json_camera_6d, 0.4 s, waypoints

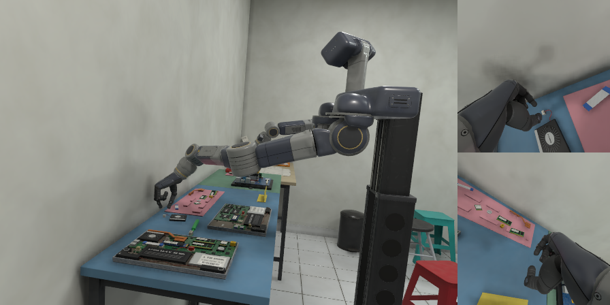R 90 82 1585, -6 99 11, -93 -10 36, 14, tips 17 27 106, 18 67 108, 6 44 74, -10 40 66, -22 39 59. L -250 205 1209, -7 99 11, 100 6 5, 7, tips 15 -31 125, 15 -63 125, 6 -44 74, -10 -40 66, -21 -39 60. Base. Camera 404, 7 -99 -11
{"right": {"position": [0.090, 0.082, 1.585], "rotation": [-0.365, 0.081, -0.928, -0.929, -0.099, 0.357], "gripper": 0.014, "thumb": [0.017, 0.027, 0.106], "index": [0.018, 0.067, 0.108], "middle": [0.006, 0.044, 0.074], "ring": [-0.010, 0.040, 0.066], "little": [-0.022, 0.039, 0.059]}, "left": {"position": [-0.250, 0.205, 1.209], "rotation": [-0.042, -0.113, 0.993, 0.997, 0.061, 0.049], "gripper": 0.007, "thumb": [0.015, -0.031, 0.125], "index": [0.015, -0.063, 0.125], "middle": [0.006, -0.044, 0.074], "ring": [-0.010, -0.040, 0.066], "little": [-0.021, -0.039, 0.060]}, "base": [0.000, 0.000, 0.000]}

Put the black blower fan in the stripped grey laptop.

{"right": {"position": [0.090, 0.082, 1.585], "rotation": [-0.365, 0.081, -0.928, -0.929, -0.099, 0.356], "gripper": 0.014, "thumb": [0.017, 0.026, 0.107], "index": [0.018, 0.067, 0.108], "middle": [0.006, 0.044, 0.074], "ring": [-0.010, 0.040, 0.066], "little": [-0.021, 0.039, 0.059]}, "left": {"position": [-0.252, 0.240, 1.212], "rotation": [-0.034, -0.111, 0.993, 0.997, 0.061, 0.041], "gripper": 0.008, "thumb": [0.015, -0.031, 0.125], "index": [0.015, -0.063, 0.125], "middle": [0.006, -0.044, 0.074], "ring": [-0.010, -0.040, 0.066], "little": [-0.021, -0.039, 0.060]}, "base": [0.000, 0.000, 0.000]}
